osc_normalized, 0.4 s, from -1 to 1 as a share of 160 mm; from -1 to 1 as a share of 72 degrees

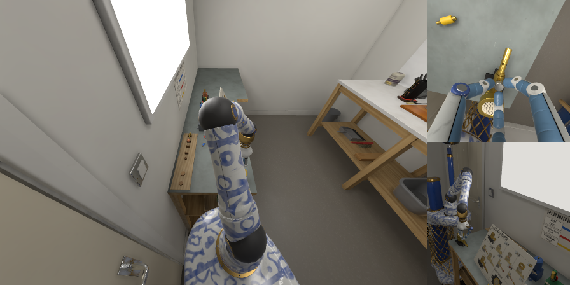R 400 -231 90, -1 1 -100, -62 -79 0, 19, tips 0 -17 146, 16 9 146, -15 8 145. Base. Camera 14 117 759, 64 -29 -71, -42 -91 0

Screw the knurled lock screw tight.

[-0.001, -0.001, 0.004, 0.008, -0.005, 0.662, 0.68, 0.000, -0.008, 0.006, 0.000, 0.000, 0.000, 0.000, 0.000, 0.000, 0.000, 0.000, 0.000]
